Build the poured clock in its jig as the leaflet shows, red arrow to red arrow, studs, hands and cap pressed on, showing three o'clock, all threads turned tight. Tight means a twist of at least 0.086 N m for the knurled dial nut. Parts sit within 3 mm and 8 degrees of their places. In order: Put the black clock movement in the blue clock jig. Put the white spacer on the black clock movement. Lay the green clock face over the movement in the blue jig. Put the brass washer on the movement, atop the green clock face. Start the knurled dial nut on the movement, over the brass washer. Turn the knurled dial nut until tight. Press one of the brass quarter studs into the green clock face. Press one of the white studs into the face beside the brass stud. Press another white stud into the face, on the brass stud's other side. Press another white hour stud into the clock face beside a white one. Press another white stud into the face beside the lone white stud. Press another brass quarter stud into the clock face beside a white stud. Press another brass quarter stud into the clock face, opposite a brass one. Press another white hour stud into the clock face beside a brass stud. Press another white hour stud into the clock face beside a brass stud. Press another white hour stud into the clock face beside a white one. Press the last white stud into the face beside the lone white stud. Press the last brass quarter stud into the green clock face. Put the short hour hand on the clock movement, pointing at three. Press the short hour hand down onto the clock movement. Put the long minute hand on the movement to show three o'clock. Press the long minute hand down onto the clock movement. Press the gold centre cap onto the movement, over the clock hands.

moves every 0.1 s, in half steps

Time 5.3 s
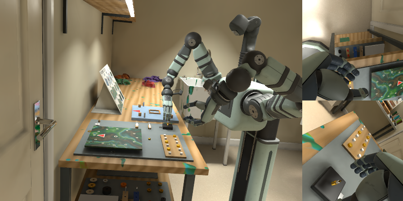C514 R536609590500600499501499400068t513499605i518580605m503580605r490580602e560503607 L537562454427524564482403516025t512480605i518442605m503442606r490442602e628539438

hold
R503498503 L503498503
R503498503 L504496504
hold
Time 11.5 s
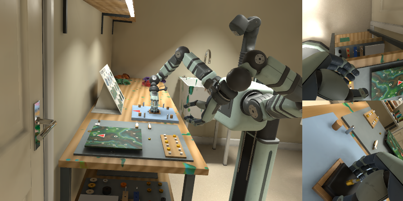C514 R520618651501600499506499400050t512507604i518570605m504571605r490571602e554524650 L537562454427524564482403516025t512480605i518442605m503442606r490442602e629539438

R503498500
hold
Rt501517498i500490499m500495499
Rt500506500i500497500m500498500r500499500
Rt500499500i500501500m500501500r500501500
hold
Ri500501500m500501500r500501500
Rt500499500i500501500m500501500r500502500
Rt500498500i500503500m500503500r500503500
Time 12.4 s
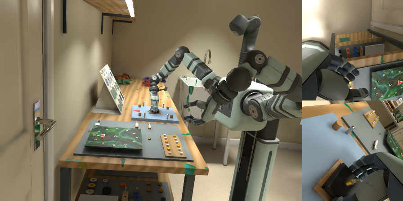C514 R520618651500600499506499400055t512505604i518572605m504573605r490573602e554524650 L537562454427524564482403516025t512480605i518442605m503442606r490442602e629539438

Rt500494500i500506500m500506500r500507500
Rt500494500i500507500m500507500
Rt500496500m500504500
Ri500502500
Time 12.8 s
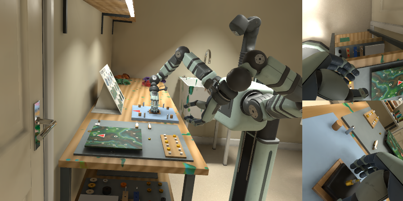C514 R520617651500600499506499400068t512499604i518580605m504579605r490580602e554524650 L537562454427524564482403516025t512480605i518442605m503442606r490442602e629539438

hold
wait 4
R503486500
R503468500
R503450500
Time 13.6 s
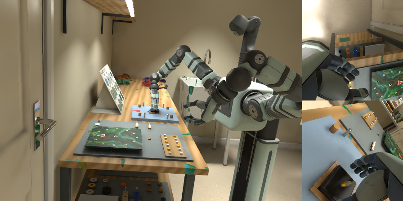C514 R520613651500600499506499400068t512499604i518580605m504579605r490580602e555522650 L537562454427524564482403516025t512480605i518442605m503442606r490442602e629539438

R503436500
R503434500
R501440501
R501464501
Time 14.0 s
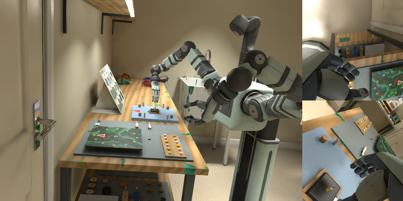C514 R520600651500600500506500400068t512499604i518580605m504579605r490580602e562515650 L537562454427524564482403516025t512480605i518442605m503442606r490442602e629539438

hold
R501500501
hold
hold
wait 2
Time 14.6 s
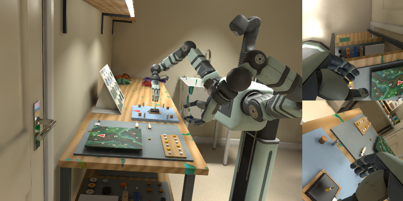C514 R520599651500600499506499400068t512499604i518580605m504579605r490580602e563515650 L537562454427524564482403516025t512480605i518442605m503442606r490442602e629539438

Rt500498500i498503500m500488498r500494500
Rt501495500i497506500m500467484r500473493
Rt501492499i496508499m501462469r501457473
Rt500493499m502474464r502464459
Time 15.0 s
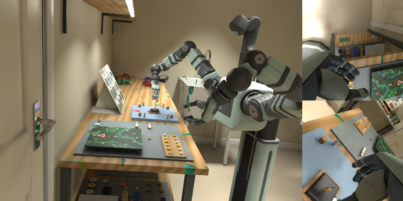C514 R520599651500600499506499400061t513494604i515586605m504548589r490551593e562515650 L537562454427524564482403516025t512480605i518442605m503442606r490442602e629539438

Ri498503499m501489476r501483465
Rr501496480
Rm500499494
Rr500500496
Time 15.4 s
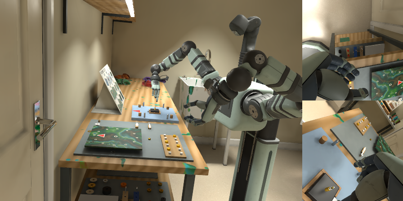C514 R520599651500600499506499400061t513490603i513589604m505537565r491533557e562515650 L537562454427524564482403516025t512480605i518442605m503442606r490442602e629539438

R492498490500504500500t500503501i499497501r500500498
R477500474500512500500t500506501i499493501
R460502455500520500500t500509499i500490498
R443502440500526500500t500510494i500490493
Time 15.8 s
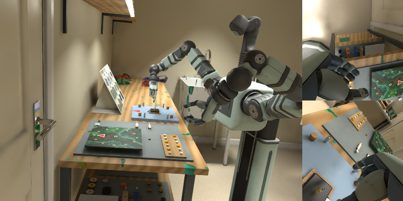C514 R515600646501600499498499400051t513496604i512581605m505537562r491534555e561514648 L537562454427524564482403516025t512480605i518442605m503442606r490442602e629539438

R434502432500530500500t500511489i500491489
R431502430499532501500t500511488i500491489
R431502427499532501500t501510491i501491493
R433502428501532501500t500504498i500499500
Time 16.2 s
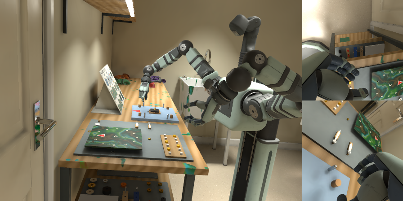C514 R500601630501600499474499403030t513510592i513568592m505537562r491534555e556514641 L537562454427524564482403516025t512480605i518442605m503442606r490442602e629539438

R430502428501532501500t500509498i501491497m500499498r500500499
R430502428499532501500t500503499i500497499m500499500r500501500
R431504430499532501500i500499499m500500501r500500501
R431502430500534503500t500500499i500498500m500500501r500500501
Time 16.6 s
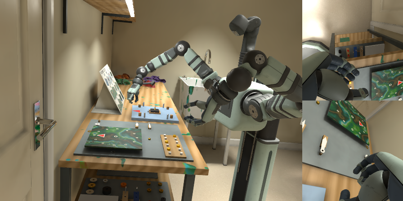C514 R484602614501600499452500412022t513515590i513564591m505536562r491534555e550516633 L537562454427524564482403516025t512480605i518442605m503442606r490442602e629539438

R431502427500534503500t501508498i502489497m500500498r500500498
R431502427499532501500t500500501i500499500m501500500r500500499
R431502430499532501500t500498501i499504501m500500501
R431502430500532503500r500500501
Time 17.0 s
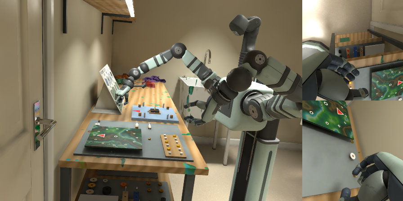C514 R468603598501600499431500427019t513517591i514561591m506536562r491534555e544519621 L537562454427524564482403516025t512480605i518442605m503442606r490442602e629539438

R431502430501532501500t500498500
R431502430500532500500
R433508431499532501500
R436516434500530503500
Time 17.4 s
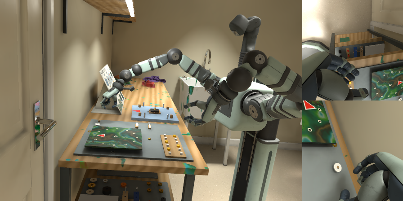C514 R453604582501600500416500446022t513515591i513564592m505536563r491534555e537528609 L537562454427524564482403516025t512480605i518442605m503442606r490442602e629539438

R448528445501524501500
R461538459499518501500
R476544476499512501500
R488548489501508501500
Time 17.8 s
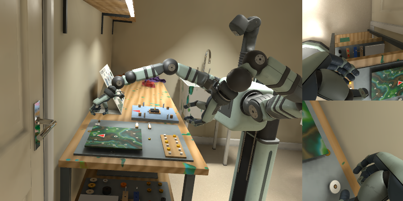C514 R443612572501600500409500459022t513515591i513564592m505536563r491534555e532541600 L537562453427524564482403516025t512480605i518442605m503442606r490442602e629539438

R496536496
R500516500499500501500
hold
hold
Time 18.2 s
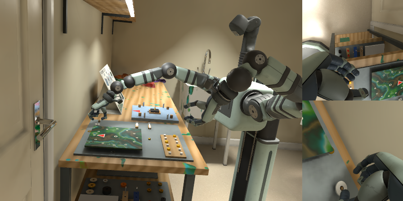C514 R442617571500600500408500461022t513515591i513564592m505536563r491534555e531546599 L537562454427524564482403516025t512480605i518442605m503442606r490442602e629539438

hold
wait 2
R503498506
hold
hold
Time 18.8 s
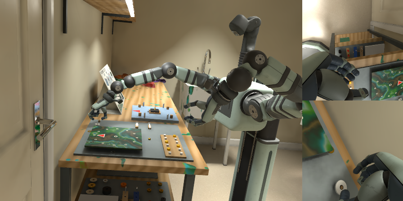C514 R442617572500600500408500461022t513515591i513564592m505536563r491534555e531545599 L537562454427524564482403516025t512480605i518442605m503442606r490442602e629539438

hold
R502510504
R500520508
R499526510
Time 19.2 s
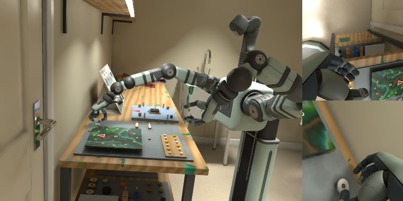C514 R442619572500600500408500461022t513515591i513564592m505536563r491534555e531547600 L537562454427524564482403516025t512480605i518442605m503442606r490442602e629539438

R498522509t500502500i500498500
R500520506t501505500i501495500
R503514503
Ri501495500
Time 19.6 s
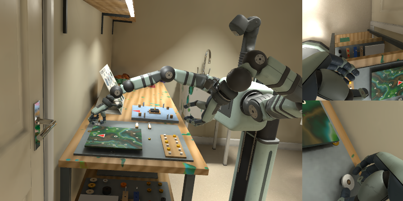C514 R442624573500600500408500461017t514519591i514560592m505536563r491534555e530550600 L537562454427524564482403516025t512480605i518442605m503442606r490442602e629539438

Rt500502500i500495500
R503500503i500495500
Rt500502500i500495500
Rt500503500i500495500
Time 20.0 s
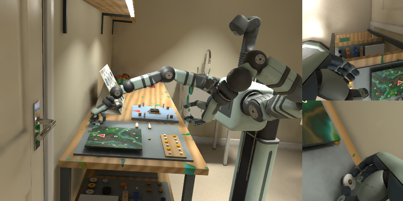C514 R442625573500600500408500461011t514521591i515554592m505536563r491534555e530551600 L537562454427524564482403516025t512480605i518442605m503442606r490442602e629539438

Rt500500499i500499499
Rt500502498i501497498m500500498r500500499
Rm500500497r500500497
Rt500503499
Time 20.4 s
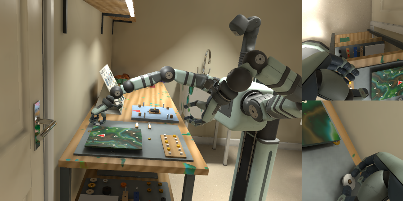C514 R442625573500600500408500461011t514522590i515554591m505536560r491534553e530551600 L537562454427524564482403516025t512480605i518442605m503442606r490442602e629539438

Rt500504499i500495498m500500497
R503496503r500500498
R501490501i501494498m500500497r500500498
R501478501
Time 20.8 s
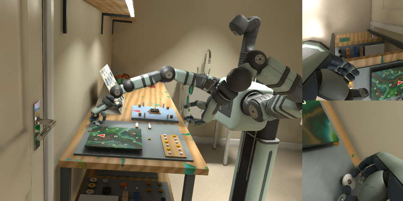C514 R442623573500600500408500461010t514522591i515554592m505537557r491534551e530550600 L537562454427524564482403516025t512480605i518442605m503442606r490442602e629539438

R503460503m500500497r500500498
R506444505
R513426512
R524418524m500501498r500501498
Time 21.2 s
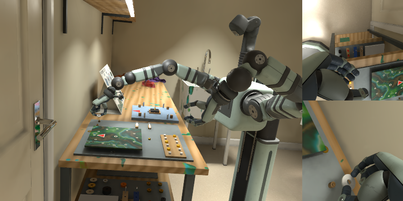C514 R443610575500600500408500461010t514522591i515554592m505537555r491534549e532541601 L537562454427524564482403516025t512480605i518442605m503442606r490442602e629539438

R546436547500498500500
R564462566500496500500
R574482576500494500500
R576496577501494499500m500500499r500501499
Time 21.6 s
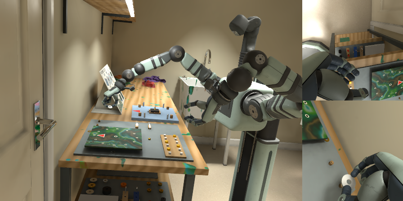C514 R457603589499600500409499457011t514522591i515554592m505538553r491535548e541522609 L538562454427524564482403516025t512480605i518442605m503442606r490442602e629539438

R574500576501494499500
R574500576
R576500577499496499500
R576500577499494499500
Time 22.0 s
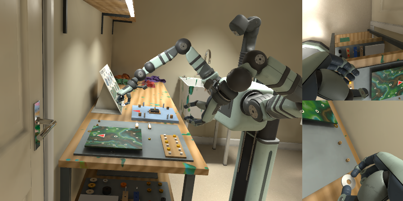C514 R474603605499600500411499454011t514522591i515554592m505538552r491536547e550512619 L537562454427524564482403516025t512480605i518442605m503442606r490442602e629539438

R575500578501494499500
R573500577501494499500
R574500576
R574502576500496500500
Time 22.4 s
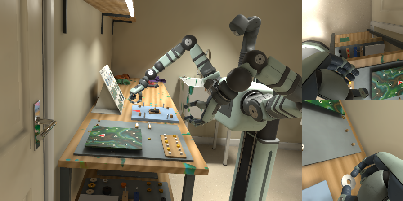C514 R490603622499600500413500451011t514522591i515554592m505538552r491536547e559506630 L537562454427524564482403516025t512480605i518442605m503442606r490442602e629539438

R576500577500494500500
R576500577500494497500e539488535
R576502574500494497500e522490512
R574502573e507494495
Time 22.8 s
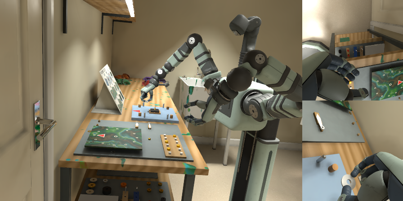C514 R506603638500600500415500447011t514522591i515554592m505538552r491536547e568504637 L537562454427524564482403516025t512480605i518442605m503442606r490442602e629539438

R570502572500496500500e494502492
R565506565500494500500e481510497
R549512550e479514502
R533516535e486514512
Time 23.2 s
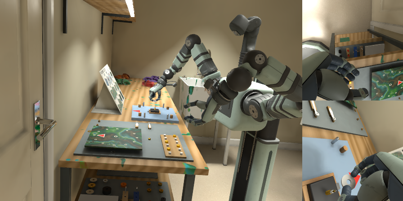C514 R518605650499600500416499445011t514522591i515554592m505538552r491536547e565505637 L537562454427524564482403516025t512480605i518442605m503442606r490442602e629539438

R518512519
R507504507
hold
hold
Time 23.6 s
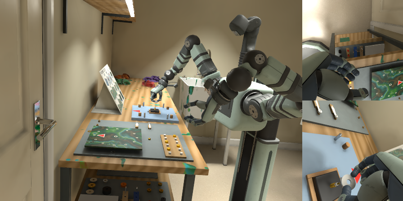C514 R520606652500600500416500445011t514522591i515554592m505538552r491536547e565506638 L537562454427524564482403516025t512480605i518442605m503442606r490442602e629539438

hold
hold
hold
R500500500
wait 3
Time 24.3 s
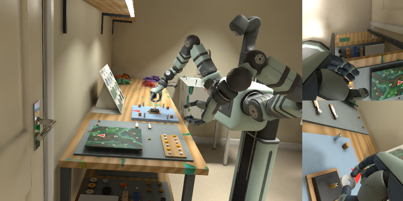C514 R519606652500600500416500445011t514522591i515554592m505538552r491536547e565506638 L537562454427524564482403516025t512480605i518442605m503442606r490442602e629539438

R501506501490498491500
R500514503479498481500
R499518504475500477500
R499520501475500480500
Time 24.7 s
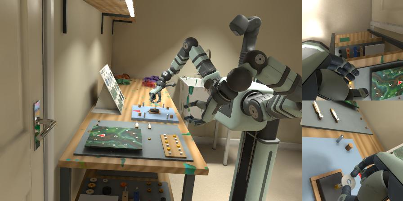C514 R519608651511599487417502444011t514522591i515554592m505538552r491536547e563510644 L537562454427524564482403516025t512480605i518442605m503442606r490442602e629539438

R500524500481500485500
R503526500491502492500
R503522500497502497500
R501518499
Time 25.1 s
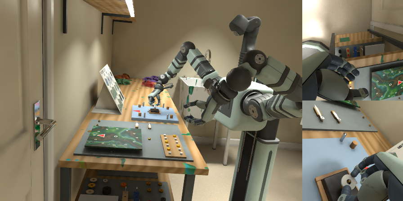C514 R520614651518596478417503445011t514522591i515554592m505538552r491536547e561516650 L537562454427524564482403516025t512480605i518442605m503442606r490442602e629539438

R501516501
R501514501
R501514501
R503514500
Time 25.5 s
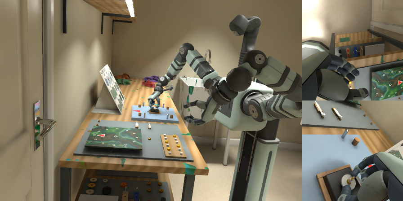C514 R520617651518596478417503445011t514522591i515554592m505538552r491536547e560518651 L537562454427524564482403516025t512480605i518442605m503442606r490442602e629539438

R503510500
hold
hold
hold
R500498500t500502499i500497499
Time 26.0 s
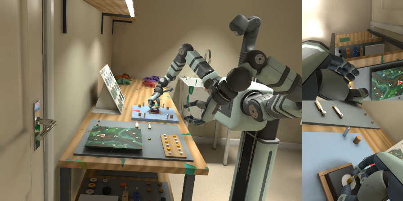C514 R520619651518596478417503445011t514522591i515554592m505538552r491536547e559519652 L537562454427524564482403516025t512480605i518442605m503442606r490442602e629539438

Rt500499500i500499500
Ri500501500
Rt500499500
Rt500498500i500503500m500500501r500500501
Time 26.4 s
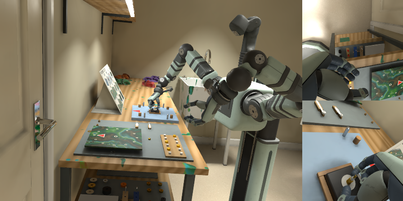C514 R519619651518596478417503445012t514521591i515555592m505538552r491536547e559519652 L537562454427524564482403516025t512480605i518442605m503442606r490442602e629539438

Rt499496500i499506500m500499505r500499504
Rt499497500i499505500r500498505
Rt500499500m500500505r500498506
Rm500500505
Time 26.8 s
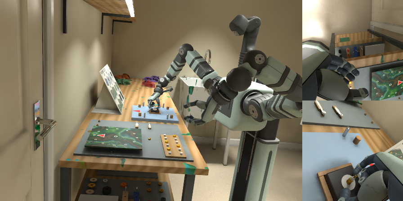C514 R519619651518596478417503445017t514518591i514560592m505537558r491534553e559519652 L537562454427524564482403516025t512480605i518442605m503442606r490442602e629539438

Rr500500503
Rm500500503
hold
Rr500500501
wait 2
R503480500
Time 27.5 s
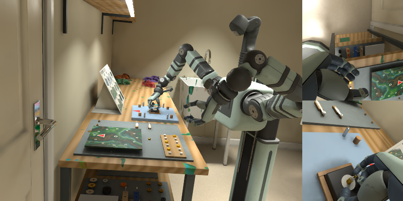C514 R519619651518596478417503445017t514519591i514560592m505537562r491534555e559519652 L537562454427524564482403516025t512480605i518442605m503442606r490442602e629539438

R503460500
R503446500
R503438500
R503442500
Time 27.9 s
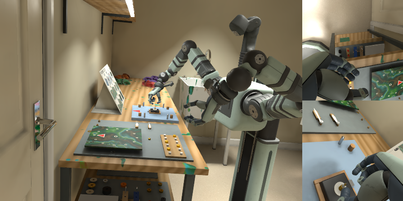C514 R520608651518596478417503445017t514519591i514560592m505537562r491534556e564513648 L537562454427524564482403516025t512480605i518442605m503442606r490442602e629539438

R501456501e511482485
R501476501e499492489
hold
hold
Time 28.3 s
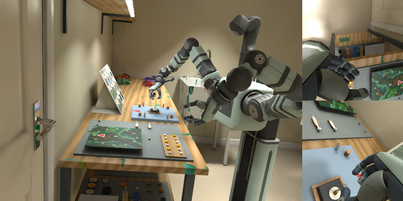C514 R520602651518596478417503445017t514519591i514560592m505537562r491534556e565510646 L537562454427524564482403516025t512480605i518442605m503442606r490442602e629539438

hold
hold
Rt500498503i500503504m500500504r500500501
Rt500491510i500512511m499501518r500499511
Rt501480513i501522512m498519535r499506531
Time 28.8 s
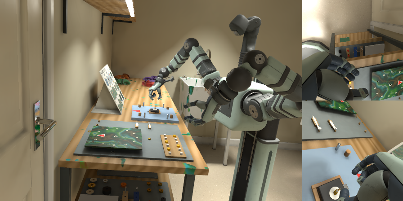C514 R520602651518596478417503445022t514516595i513565598m505536568r492533559e565510646 L537562454427524564482403516025t512480605i518442605m503442606r490442602e629539438

Rt501476509i503521507m498546537r498537544
Rt499481503i504515501m499545524r498552534
Rm500534507r499544514
Rt498496499m500516500r500525500
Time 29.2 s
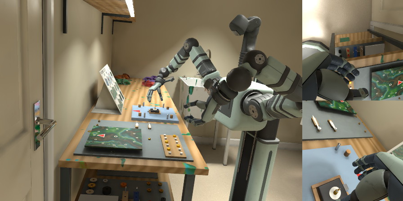C514 R520602651518596478417503445080t514491604i517588604m503582606r489579604e565510646 L537562454427524564482403516025t512480605i518442605m503442606r490442602e629539438

Rr500512498
Rr500506499
R500498497499502499500t500501501i500494502m500498500r500498500 L500502503
R488498478497514492500t500505501i500491501m500494500r500493500 L484510512497504497500
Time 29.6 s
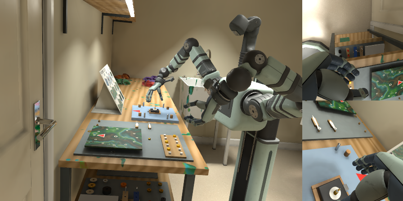C514 R520602651519596478416503445080t513490603i517588604m503589605r489589602e565510646 L537562454427524564482403516025t512480605i518442605m503442606r490442602e628539438

R472498456495530485500t500508501i500488501m500491500r500490500 L463520523494508495500
R458498433492544479500t500511501i500489500m500490500r500489500 L444532535491510492500
R451498417492556474500t500510501i500490500m500490500r500489500 L430540544488514492500
R448498412490562472500i500489500m500489500r500489500 L423542549488516492500
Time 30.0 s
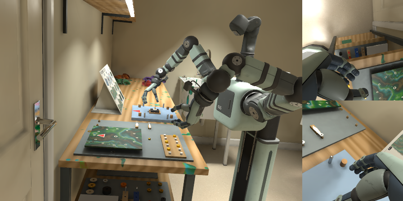C514 R511602637525591466405516473060t513502606i517573606m503577605r489575602e562507636 L526569461434532568479405524025t512480605i518442605m503442606r490442602e617532441

R446498411489562471500t500505499i500489500m500489500r500489500 L423542552487514491500
R449498410489562471500t500507499i500489500m500489500r500489500 L425540553485514492500
R449498410489564471500t500508499i500495500m500489500 L423540552487516494500
R449496410489564471500t500509500i500496500m500495500r500495500 L423542552488516492500
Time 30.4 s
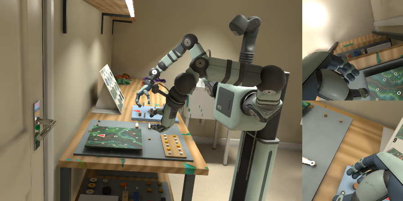C514 R499601616524582448409538517039t513510605i517560606m503563605r489562602e559505622 L509579472445543571476410536025t512480605i518442605m503442606r490442602e596527451

R447496409489564471500t500509500m500495500r500496500 L423544552487514491500
R450498409489564471500t500503500i500496500m500498500 L425544553487514491500
R452498410489564471500t501515496i500490497m500493498 L425542553488514492500
R450496409489564471500t500502500i501500500m500499500 L425542550488514492500
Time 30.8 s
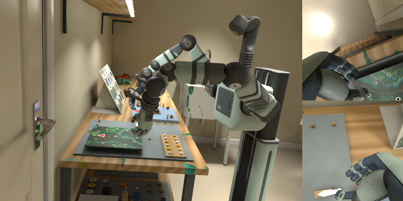C514 R487601596513573433437558551025t513519604i517555605m503558605r489559602e555507611 L492589483457554572474416547025t512480605i518442605m504442606r490442602e574529469

R450496409489562471500t500503500i500501500m500499500 L427546550488514492500
R450498409489562471500t499498501i500505501m500502501 L436550547488512495500
R452498408489564471500 L448554539490510496500
R455504410490562472500 L465554527494508497500
